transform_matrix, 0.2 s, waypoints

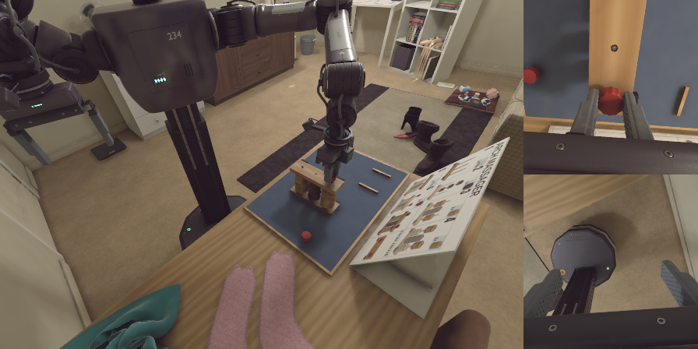R 367 -249 397, 0 0 -100, 0 -100 0, 110. L 502 315 155, 0 0 -100, -33 94 0, 26. Base. Camera 901 -57 662, -68 26 -68, 43 90 -9
right matrix: 1.000 0.000 -0.002 0.367 0.000 -1.000 0.001 -0.249 -0.002 -0.001 -1.000 0.397; gripper: 0.110
left matrix: -0.942 -0.335 -0.004 0.502 -0.335 0.942 0.003 0.315 0.003 0.004 -1.000 0.155; gripper: 0.026
base: 0.000 0.000 0.000

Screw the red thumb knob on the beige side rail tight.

right matrix: 1.000 0.000 -0.001 0.368 0.000 -1.000 0.001 -0.249 -0.001 -0.001 -1.000 0.397
left matrix: -0.988 0.155 -0.003 0.502 0.155 0.988 0.004 0.315 0.003 0.003 -1.000 0.155; gripper: 0.000
